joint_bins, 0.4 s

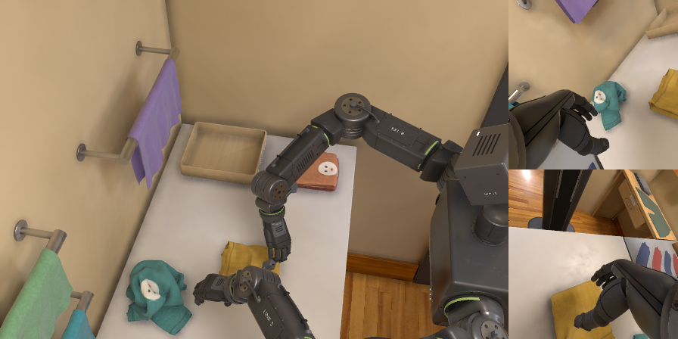R joints 96 32 -104 92 112 -71 -76, 495 -96 919, 23 -22 -95, -59 74 -32, 60, tips 12 3 105, 17 76 105, 3 76 105, -10 76 102, -23 78 91. L joints 112 38 -120 102 64 -45 64, 599 121 984, 9 -2 -100, -96 26 -10, 40, tips 13 -13 105, 18 -65 106, 3 -66 106, -11 -66 102, -23 -68 92. Torso joints 695. Base. Camera 395 707 2121, 13 -65 -75, -98 -19 0

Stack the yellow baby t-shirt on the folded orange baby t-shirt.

143 115 104 139 125 133 99 190 128 128 128 128 128 128 128 128 128 128 128 128 128 128 128 132 136 127 132 130 129 122 129 128 128 128 128 128 128 128 128 128 128 128 128 128 128 128 127 128 128 128
